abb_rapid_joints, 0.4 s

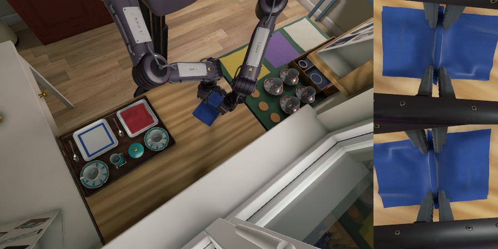R joints 62 14 -107 86 -56 -34 142, 393 6 36, 18 5 -98, 26 -97 0, 8. L joints 75 1 -124 54 -56 16 -15, 474 28 36, -18 -5 -98, -26 97 0, 9. Torso joints 856. Base. Camera 630 -444 886, -21 30 -93, 62 78 12
T_ROB_R: MoveAbsJ [62.0,13.8,-107.4,86.4,-56.1,-34.5,141.9], vmax, fine, tool0;
T_ROB_R: g_MoveTo 8.3;
T_ROB_L: MoveAbsJ [74.6,0.5,-124.2,54.0,-55.9,16.4,-15.2], vmax, fine, tool0;
T_ROB_L: g_MoveTo 8.8;
Set_torso [855.8];
Set_base [0.0,0.0,0.0];

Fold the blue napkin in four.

T_ROB_R: MoveAbsJ [63.8,14.6,-105.6,89.7,-60.1,-34.4,144.9], vmax, fine, tool0;
T_ROB_R: g_MoveTo 4.2;
T_ROB_L: MoveAbsJ [77.4,2.8,-122.4,59.0,-57.8,15.5,-13.8], vmax, fine, tool0;
T_ROB_L: g_MoveTo 4.5;
Set_base [0.0,-0.1,0.0];
